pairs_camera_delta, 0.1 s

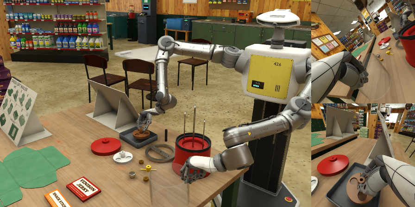R -83 149 1576, -33 94 -7, -77 -23 59, 9, tips 16 33 134, 17 68 135, 7 49 68, -11 47 60. L 128 296 1032, -34 82 46, 88 45 -15, 0, tips 17 -43 133, 26 -58 135, 7 -56 135, -11 -47 60. Base. Camera 794, 0 -93 -37

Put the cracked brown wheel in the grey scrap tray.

R: position x=+1 y=+20 z=+9 rotation rx=+0.0 ry=+0.0 rz=+0.3 grip=-9 thumb thumb_x=+2 thumb_y=+18 thumb_z=-6 index index_x=+2 index_y=-18 index_z=-6 middle middle_x=+0 middle_y=-1 middle_z=+0 ring ring_x=+0 ring_y=-1 ring_z=+0 | L: position x=+0 y=-1 z=+0 rotation rx=+0.1 ry=-0.1 rz=+0.3 thumb thumb_x=-3 thumb_y=-38 thumb_z=-21 index index_x=-5 index_y=+22 index_z=-12 middle middle_x=-2 middle_y=+24 middle_z=-17 ring ring_x=+0 ring_y=+1 ring_z=+0 | base forward=+0 left=+0 turn_left=+0.0
